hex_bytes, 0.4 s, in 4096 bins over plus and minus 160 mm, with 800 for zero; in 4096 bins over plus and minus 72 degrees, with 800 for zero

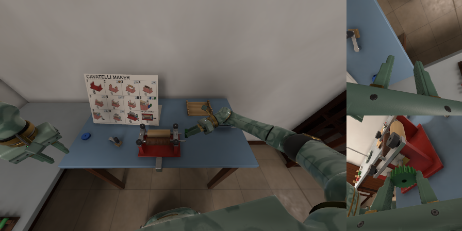R 78 510 336, -90 33 -27, 0 63 77, 39. L -406 394 168, 1 100 1, -66 1 -75, 36. Base. Camera 591, 0 74 67, 100 0 0

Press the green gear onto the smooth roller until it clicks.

82A7D987C800800800FCA800800800800800800AC2800800800
